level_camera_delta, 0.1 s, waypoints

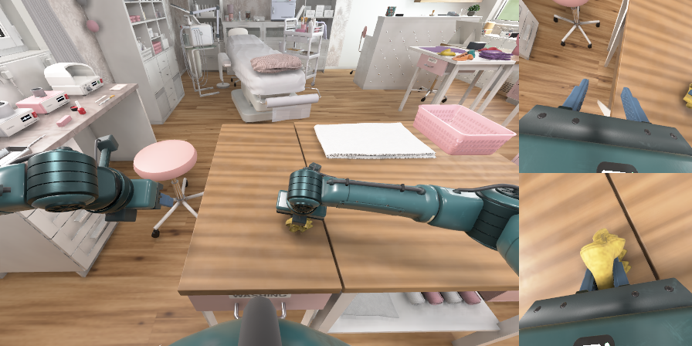R 109 459 366, 11 90 43, 97 -2 -23, 21. L -234 341 305, 2 82 57, 100 -2 0, 60. Base. Head 0 40. Camera 1281, 0 64 77, 100 0 0

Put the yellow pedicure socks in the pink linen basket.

R503459497500500501492 L500500500 B500500500 E498500
